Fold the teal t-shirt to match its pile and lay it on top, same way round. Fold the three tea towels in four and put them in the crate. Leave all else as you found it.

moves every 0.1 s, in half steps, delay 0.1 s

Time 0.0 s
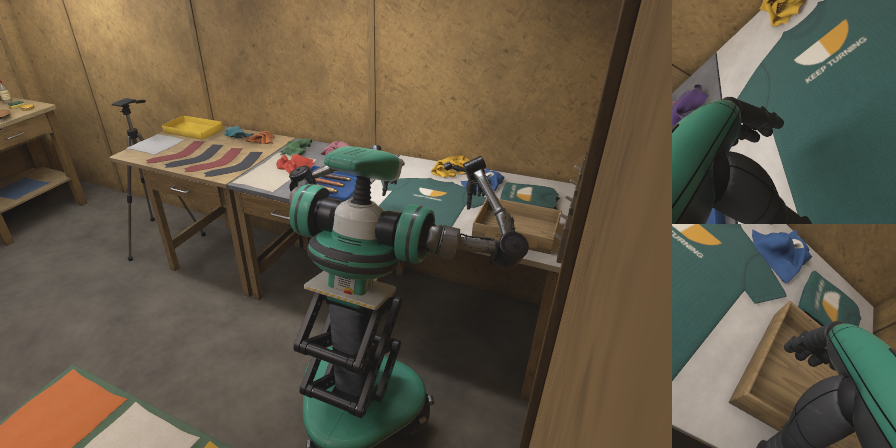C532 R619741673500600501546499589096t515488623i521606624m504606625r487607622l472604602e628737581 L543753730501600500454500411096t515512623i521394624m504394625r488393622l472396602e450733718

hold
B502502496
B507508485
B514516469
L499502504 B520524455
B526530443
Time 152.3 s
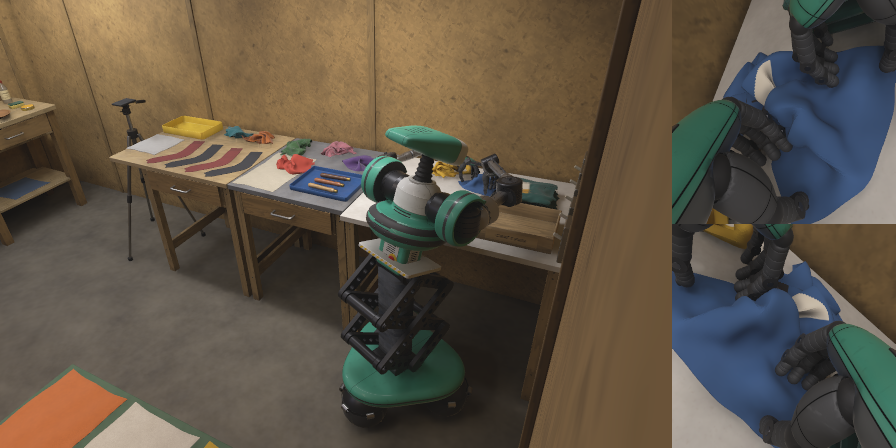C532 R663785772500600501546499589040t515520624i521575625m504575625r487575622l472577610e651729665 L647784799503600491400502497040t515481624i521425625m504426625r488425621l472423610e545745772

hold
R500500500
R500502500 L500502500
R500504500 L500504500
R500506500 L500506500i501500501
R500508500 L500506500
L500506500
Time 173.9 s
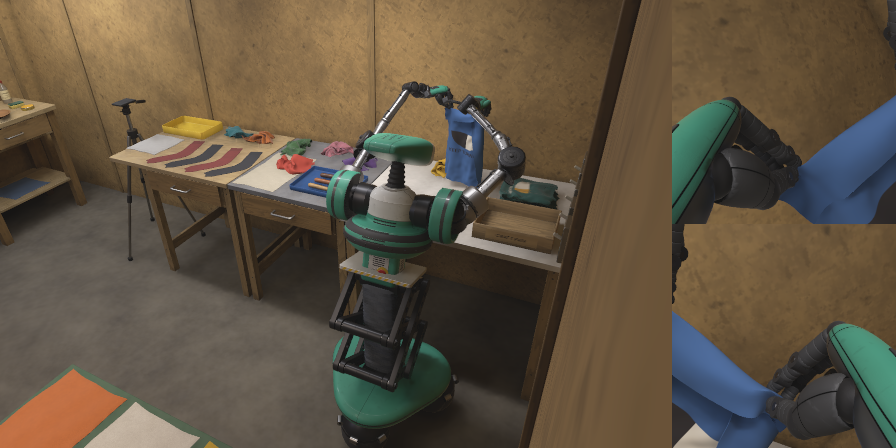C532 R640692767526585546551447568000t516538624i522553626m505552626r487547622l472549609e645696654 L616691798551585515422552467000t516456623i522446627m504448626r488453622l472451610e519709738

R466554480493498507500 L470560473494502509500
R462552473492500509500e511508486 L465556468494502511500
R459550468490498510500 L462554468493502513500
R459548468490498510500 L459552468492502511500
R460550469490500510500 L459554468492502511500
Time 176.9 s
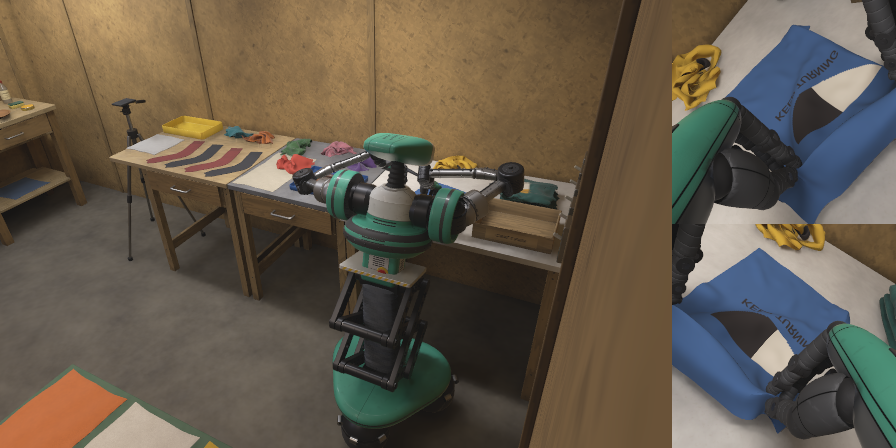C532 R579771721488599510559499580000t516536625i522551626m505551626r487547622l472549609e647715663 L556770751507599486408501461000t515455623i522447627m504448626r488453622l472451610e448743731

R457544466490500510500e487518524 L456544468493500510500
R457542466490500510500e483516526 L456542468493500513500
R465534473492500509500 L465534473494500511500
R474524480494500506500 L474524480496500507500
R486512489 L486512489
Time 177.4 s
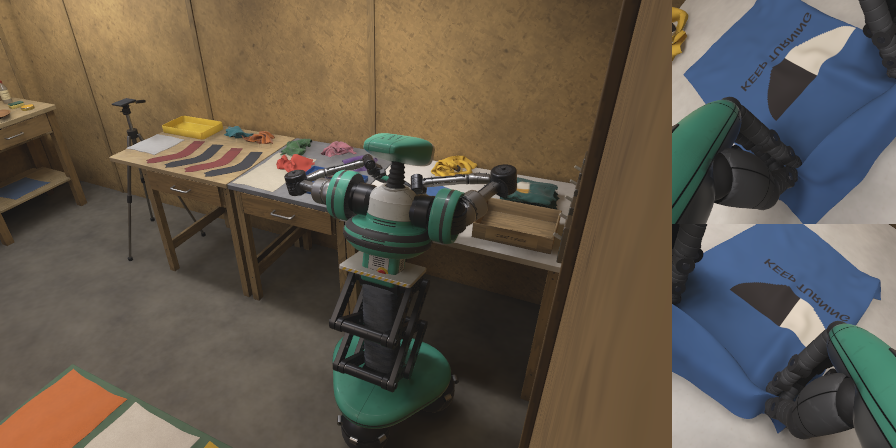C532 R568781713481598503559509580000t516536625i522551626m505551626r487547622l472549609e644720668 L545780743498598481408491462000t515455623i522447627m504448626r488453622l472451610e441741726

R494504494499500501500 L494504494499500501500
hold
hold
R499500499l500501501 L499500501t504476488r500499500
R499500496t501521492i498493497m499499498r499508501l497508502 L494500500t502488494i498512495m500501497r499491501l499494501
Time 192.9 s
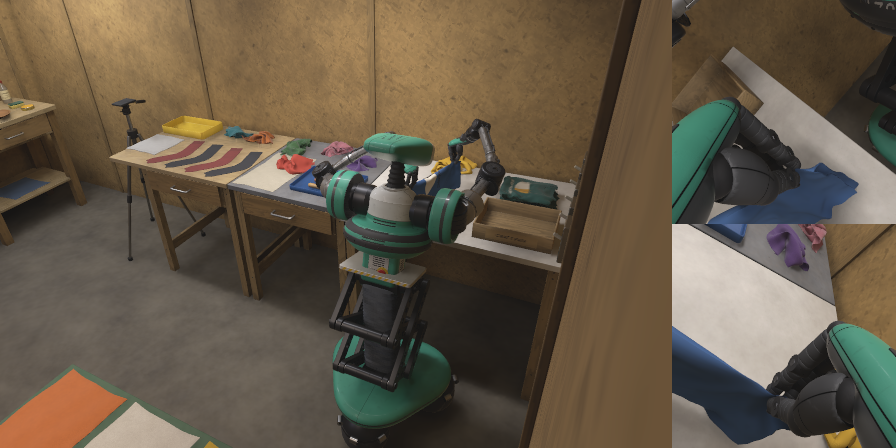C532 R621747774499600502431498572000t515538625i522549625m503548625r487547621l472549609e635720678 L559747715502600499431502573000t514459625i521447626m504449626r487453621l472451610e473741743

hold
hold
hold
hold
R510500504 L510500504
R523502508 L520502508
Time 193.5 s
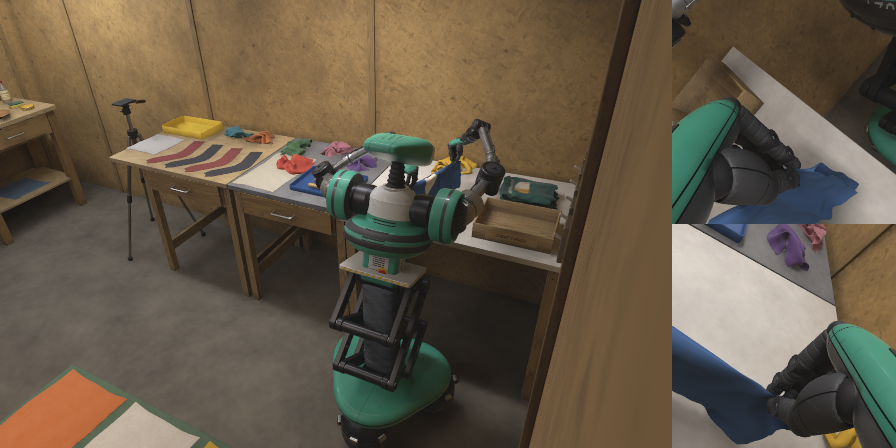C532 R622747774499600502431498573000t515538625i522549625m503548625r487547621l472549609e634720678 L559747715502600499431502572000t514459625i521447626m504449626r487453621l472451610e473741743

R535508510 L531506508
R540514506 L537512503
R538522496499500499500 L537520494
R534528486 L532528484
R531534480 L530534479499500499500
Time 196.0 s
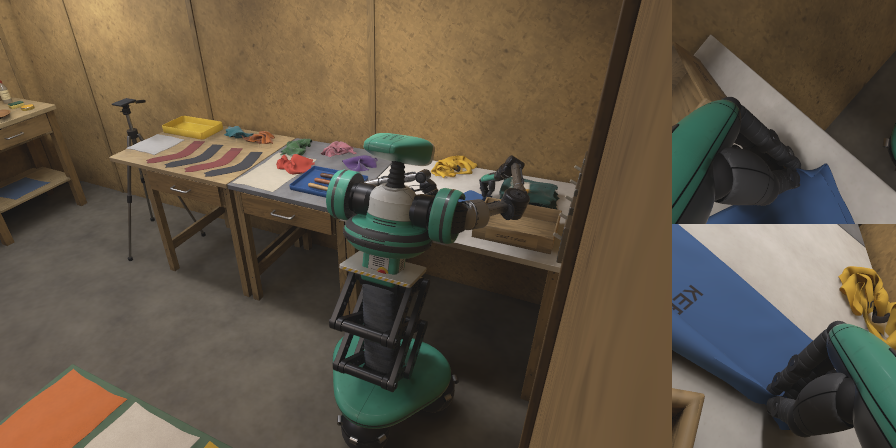C532 R655782751499600501431498572000t515538625i522549625m503548625r487547621l472549609e653738655 L592782692501600498431502573000t514459625i521447626m504449626r487453621l472451610e501757740

L499500499
hold
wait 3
R500498500499502499500t504529486i498486493m501495496r500502500l500502500 L501500499t504470486i499517493m501507496r500498501l499497500
R500500500496502496500t502512494i499499498m501505499r500511501l498508501 L504500496t502490494i500500499m500494499r500492501l498490501
R500500500496500496500t501492499i500515500m501513500r499519501l499518501 L506500494t501515500i501483501m500483501r498473502l498477501
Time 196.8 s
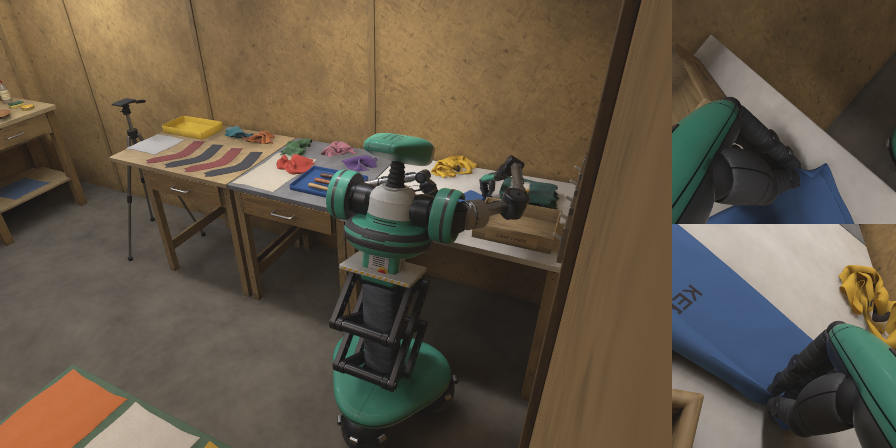C532 R655782751500600500432500573000t514539624i520550625m504550624r487549622l472551609e653738656 L592782691502600498431502573000t514459625i520447626m504448625r487450622l472448610e502757740

R499500499496500496500t501484501i501518501m500517501r499520500l500517500 L504500493t501522499i501483499m500479500r499475500l500475500
R500500497494500494500t501481501i500517500m500515500r501514500l501513499 L503500494t501526501i500479499m500483500r501481500l502482499
R500500497494500494500t500489501i500511500m500511501r501507499l501507499e500488503 L504500496t500514500i500489499m500490500r502493498
R500500500496500496500t500497500i500504499l501505500 L504500496m500496500l501497499
R500500500496500496500i500501500 L506502494r500499499
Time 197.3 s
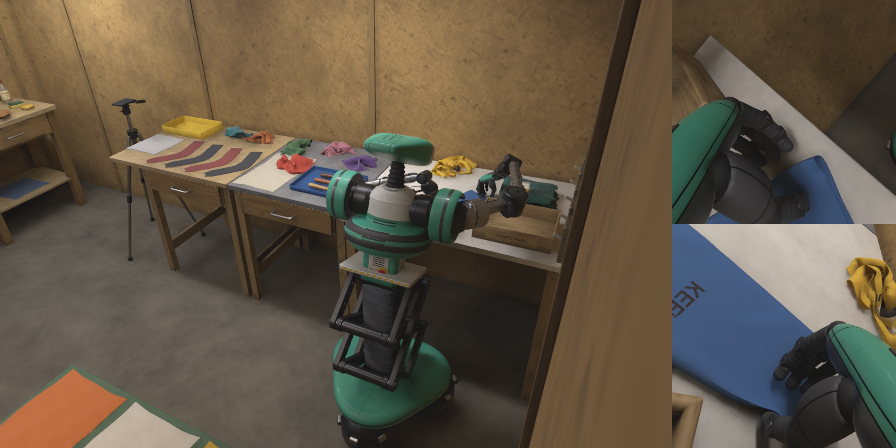C532 R656783751504600496432506573032t515523624i521570625m504569625r487570621l472570609e652736657 L594782690501600498431503573042t515482624i521425626m504425626r488425622l472424610e503757740

R501502499494500494500 L506500494t500499500
R501496499 L504498496l500499500
R497476503497502497500 L501480496501498501500
R494454506499506499500 L500458497
R490436507500510500500 L500434500504494501500
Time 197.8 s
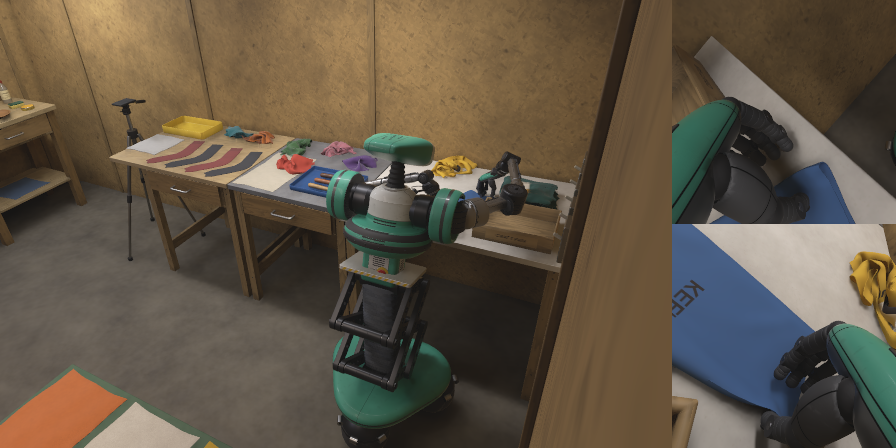C532 R655779751507599492433510574032t515523624i521570625m504570626r487570621l473572610e652733658 L595779689501600499431502572041t515481624i521425626m504425625r487424621l472422609e505755740

R487430507500514500500 L497424503503492503500e516454513
R482436504501520501500 L489426509501486501500
R475448500503524503500 L476436521501482501500
R467460493504530501500 L459444535500476500500
R462462487506532503500e521482453 L448448547500474500500
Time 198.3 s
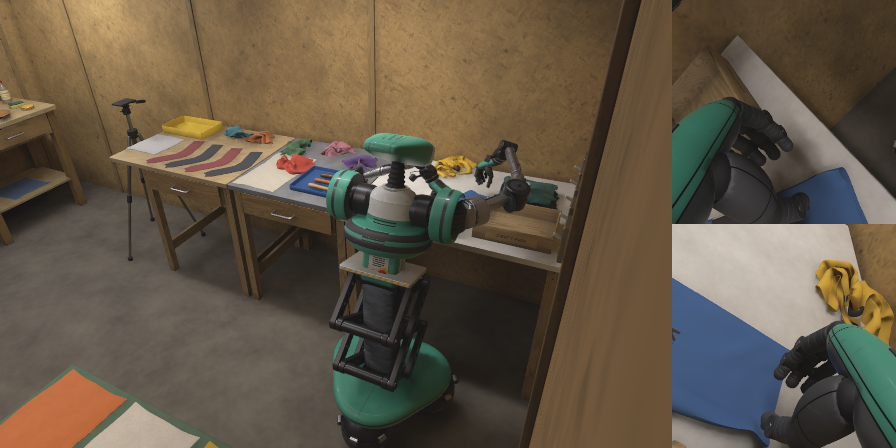C532 R650764751505600493448508585032t515523624i521570625m504570626r487570621l473572610e654728654 L590762693500600500422500562041t515481624i521425626m504425625r487424621l472422609e503746743

R458468483507534504500 L437454555500470500500
R456472482507536504500 L431456561501468501500
R456480479507536504500 L428462564499468501500
R458482480506536503500 L429466565499468501500
R462490482504536501500 L435472560500470503500
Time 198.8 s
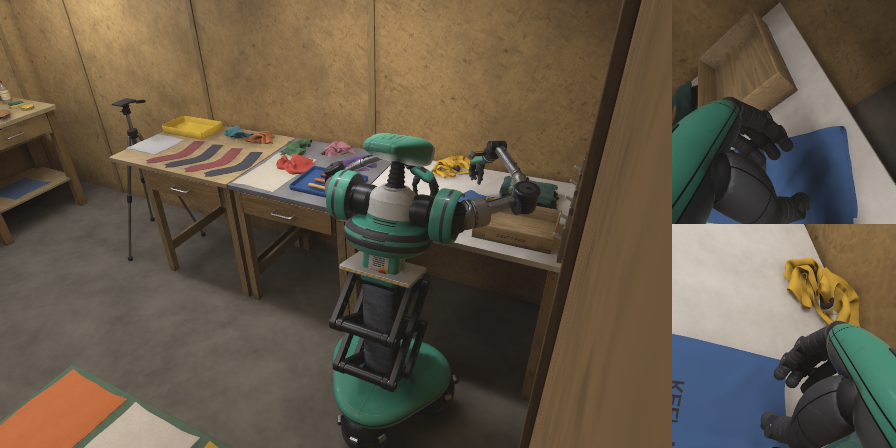C532 R639758747501600499477501597032t515523624i521570625m504570626r487570621l473572610e658725642 L573751708501600500408501538041t515481624i521425626m504425625r487424621l472422609e481742745

R463494483503536503500 L442476555501470501500
R469498483501534501500 L446480551500472500500
R470500485500532500500 L448480550500472500500e426482480
R470500485500534500500 L448480550501472499500e428480476
R470500485500534500500 L451480550501472499500e431482473
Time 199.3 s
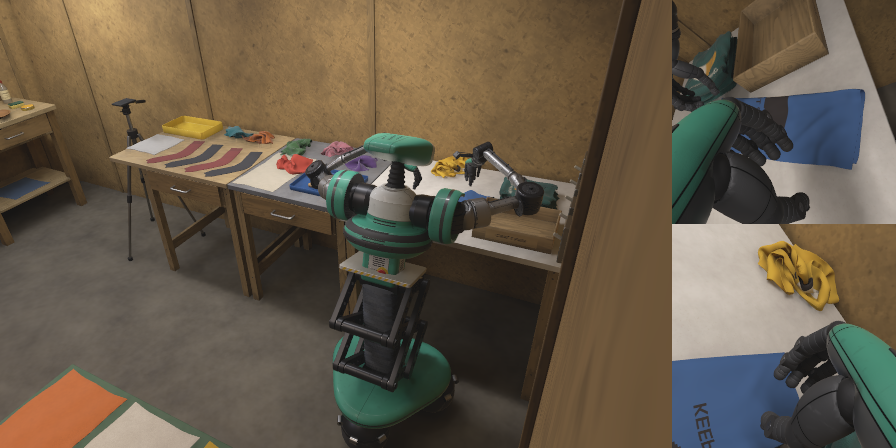C532 R631758743501600501507499600032t515523624i521570625m504570626r487570621l473572610e659723639 L559746722501600500401501513041t515481624i521425626m504425625r487424621l472422609e462738740

R472502483500534500500 L451484550500474497500
R472502483500532500500 L451484550501474496500
R472504483500532500500 L451486550501472496500
R472504483500534500500e496488513 L452484548501472493500
R473506482500534500500e493486518 L452486548501472493500
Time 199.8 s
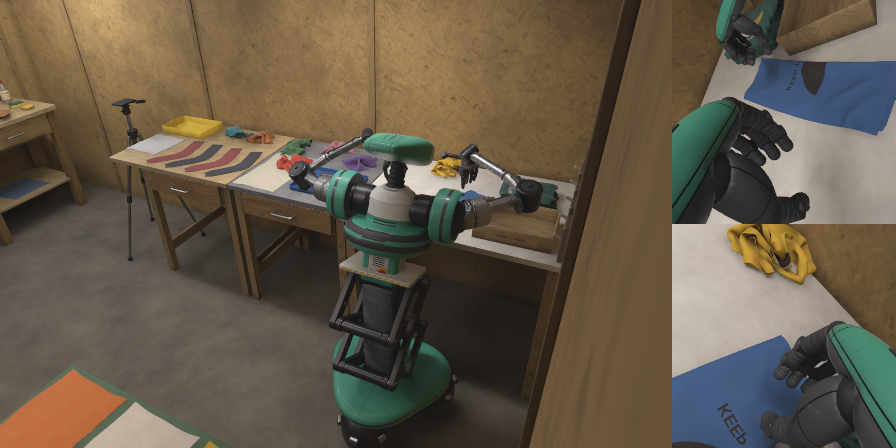C532 R624759739501600502536498593032t515523624i521570625m504570626r487570621l473572610e659721641 L546742734506600502401506489041t515481624i521425626m504425625r487424621l472422609e445734730

R474508483500534500500 L452488548501472493500
R477510483500534500500 L453492547501472493500
R477512483497532500500 L455492548503472492500
R477516480497532500500 L453494547503472492500
R477516483497532500500 L455494545503472492500
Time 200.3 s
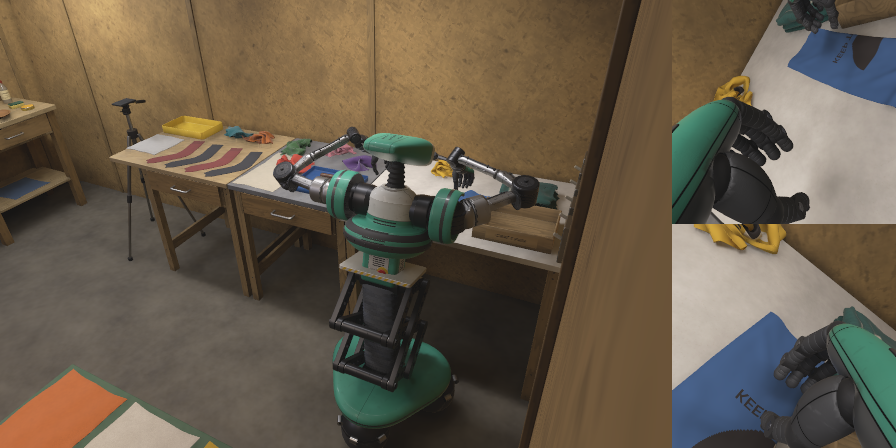C532 R618761734501600502562498579032t515523624i521570625m504570626r487570621l473572610e657720647 L534739747512599505407513465041t515481624i521425626m504425625r487424621l472422609e431727716

R483514486499528499500 L463496537501478493500
R489510489499520499500 L475498528501484496500
R494508494500510500500 L487500516500492497500
hold
L500500500
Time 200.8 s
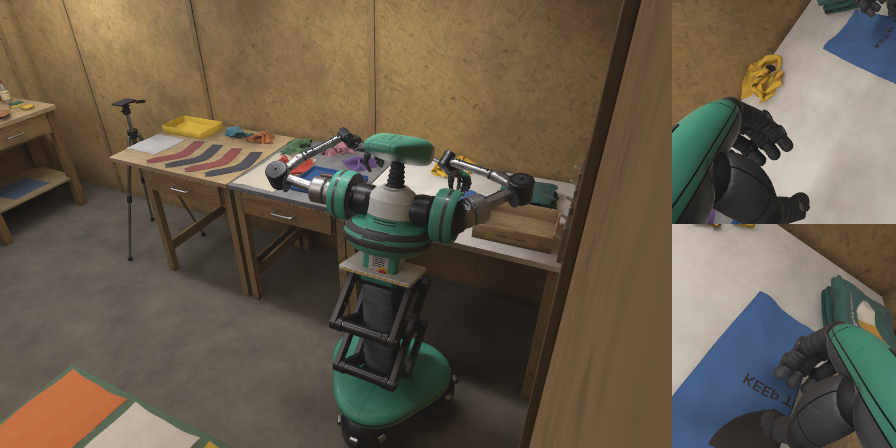C532 R616764732502600502573498568032t515523624i521570625m504570626r487570621l473572610e655720651 L529739753515599507413517455041t515481624i521425626m504425625r487424621l472422609e426722708

hold
R499500499t500498500i500503500m500502500r500503500l500503500
R500508500t500492500i500508500m500508500r500509500l500509500
R500520500499502501500t500488500i500512500m500512500r500512500l500510500
R500534500l500509499
R500544500499502501500l500505499e500510503
R501548501500502500500
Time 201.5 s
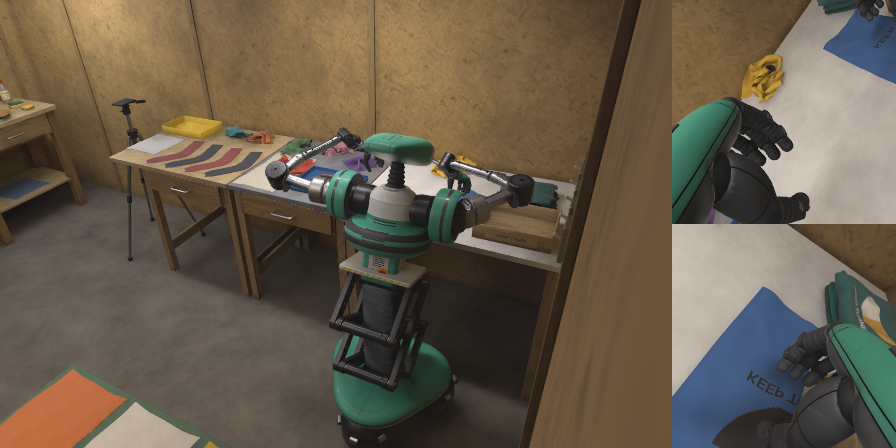C532 R616769732501600501573499568054t515512624i521581625m504582626r487582621l473583609e655722651 L529739753515599508413517455041t515481624i521425626m504425625r487424621l472422609e426722708

R501546501500504500500
R500546500
R500546500499502501500
R500538500499502501500
R500528500
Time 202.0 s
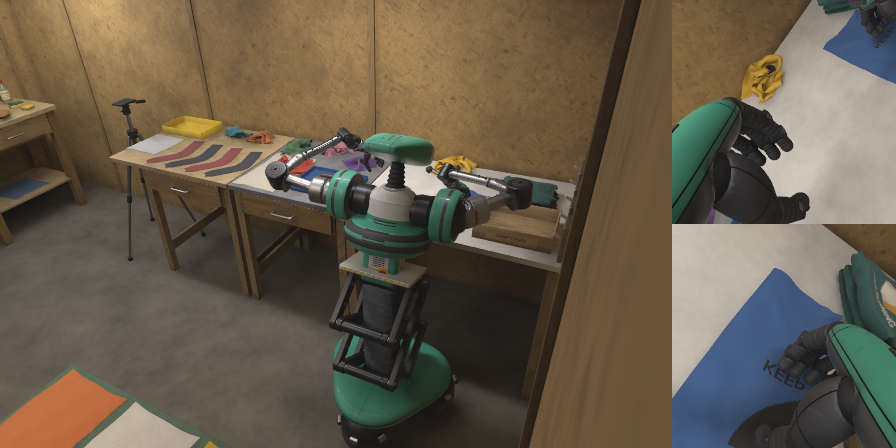C532 R616781732500600500575500566056t515511624i521582625m504582626r487582621l473584609e655727652 L529739753515599508413517455041t515481624i521425626m504425625r487424621l472422609e426723708

R500516500
hold
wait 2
R500500500
R500502500
R500506500
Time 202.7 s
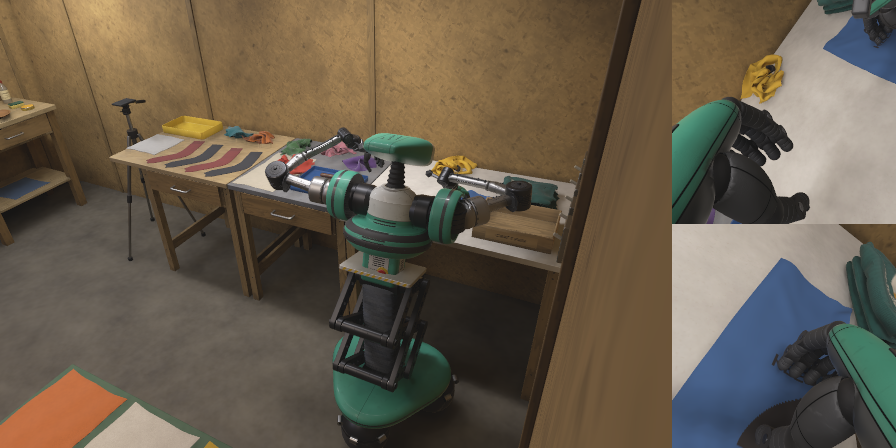C532 R616784732500600500575500566056t515511624i521582625m504582626r487582621l473584609e655728652 L529739753515599508413517455041t515481624i521425626m504425625r487424621l472422609e426723708

R500506500
R500508500
R499506499
R499506499
R500508497
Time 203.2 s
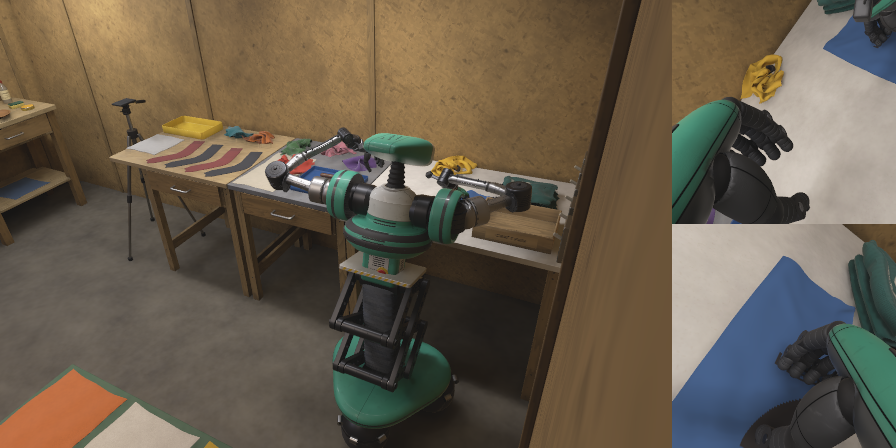C532 R616785732500600500575500566056t515511624i521582625m504583625r487582621l473584609e655729653 L529739753515599508413517455041t515481624i521425626m504425625r487424621l472422609e426722708

R501508499
hold
hold
Rt500507500i500495500m500495500r500495500l500494500
R499508499500500500500
Ri500495500r500495500l500494500
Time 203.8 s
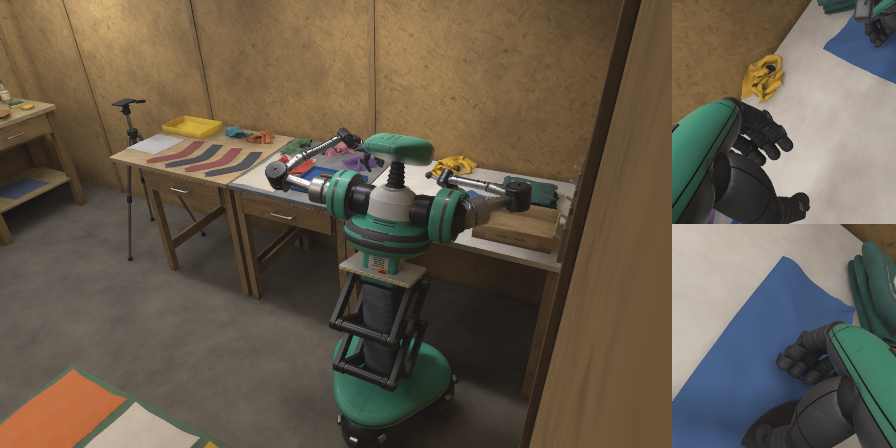C532 R616786732501600501575499566050t515514624i521579625m504580625r487579621l473580609e655729653 L529739753515599508413517455041t515481624i521425626m504425625r487424621l472422609e426722708

Rt500505500i500495500m500495500r500495500l500494500
R501508499500502500500i500495500m500495500r500495500l500494500
Ri500495500r500495500l500494500
Rt501505500i500495500m500496500r500495500l500494500
Ri500495500m500496500r500496500l500495500
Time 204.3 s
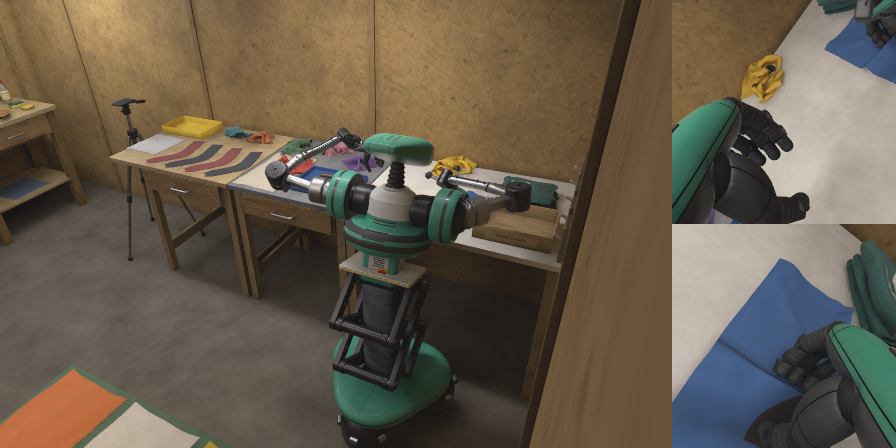C532 R616785732501600501576499565042t514516625i521573625m504573625r487572621l472571609e655729653 L529739753515599508413517455041t515481624i521425626m504425625r487424621l472422609e426722708

R501506499t501506500i500495500m500496500r500496500l500495500
Rt500506500i500495500m500496500r500496500l500495500
Rt500506500i500495500m500496500r500496500l500495500
R500508500t500506500i500495500m500496500r500496500l500495500
Rt500507500i500495500m500496501r500496500l500495500
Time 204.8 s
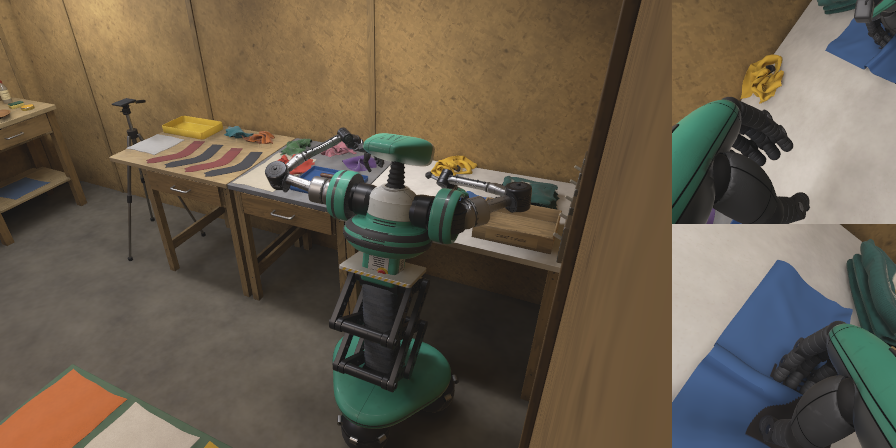C532 R616785732501600501576499565031t514521625i521566625m504567625r487566621l472563609e655729653 L529739753515599508413517455041t515481624i521425626m504425625r487424621l472422609e426723708

Rt501507500i500495500m500496501r500496500l500495500
R503508500t501508499i500495500m500495500r500496500l500495500
Rt501508500i500494500m500494500r500496500l500495500
Rt500507500i500494500m500495500r500496500l500495500
Rt500507500i500494500m500495500r500496500l501495500
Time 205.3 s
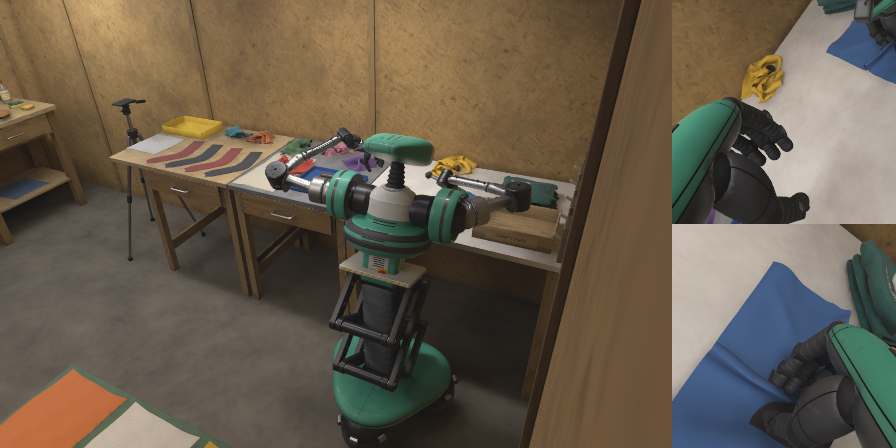C532 R616785732501600501576499565018t515527625i521560626m504560626r487560621l472556609e655729653 L529739753515599508413517455041t515481624i521425626m504425625r487424621l472422609e426722708

R501508499t500502499i500493499m500494499r500496500l501495500
Ri500492499m500494500r500495500l500495500
Ri500493499m500495500r500495500l500496500
Ri500494499m500495500r500495500
Ri500494499m500495500r500495500
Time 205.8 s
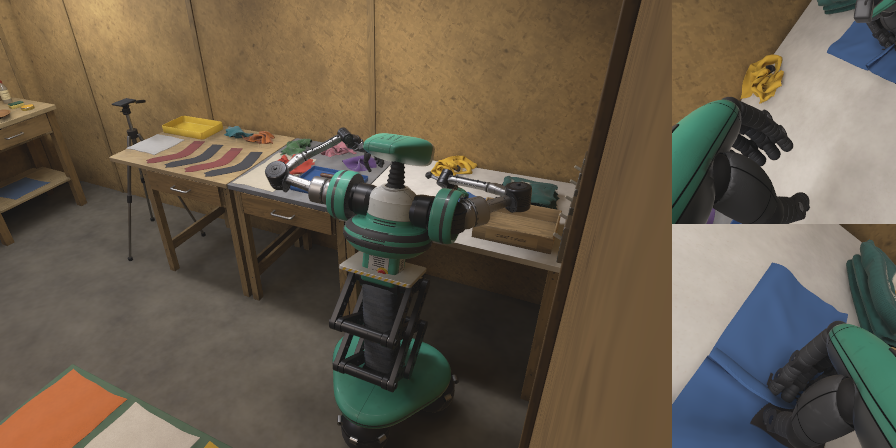C532 R616785732501600501576499565009t515528624i521551626m504552625r487553621l472549609e655729653 L529739753515599508413517455041t515481624i521425626m504425625r487424621l472422609e426723708

Rm500495500r500495500
Rt501508499i500497499m500499499r500496500
Rt502521495i499492497m500497498
Rt504532489i498487494m500494496
Rt504533486i498485492m500492496
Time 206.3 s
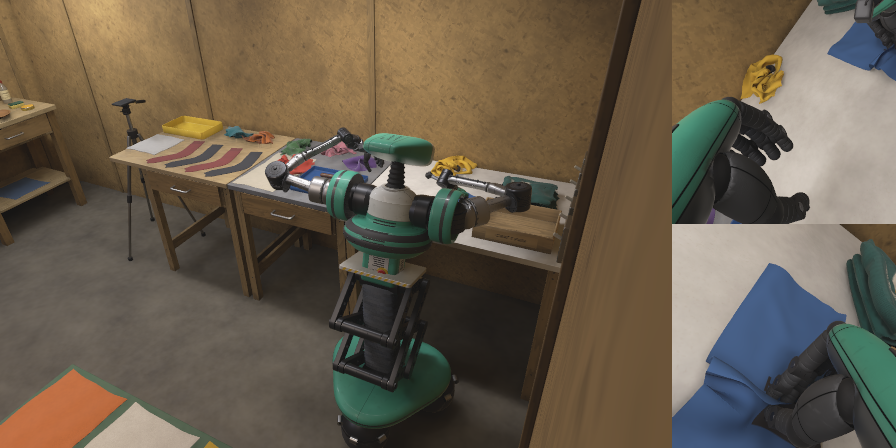C532 R616786732501600501576499565000t514532624i521547625m504548624r487547622l472549609e655729653 L529739753515599508413517455041t515481624i521425626m504425625r487424621l472422609e426723708

Rt504532486i498484492
Ri496484492
Rt505531487m502492497
Ri498482491
R501500499i497482491
R500490500t505532486m503491496
R500476500
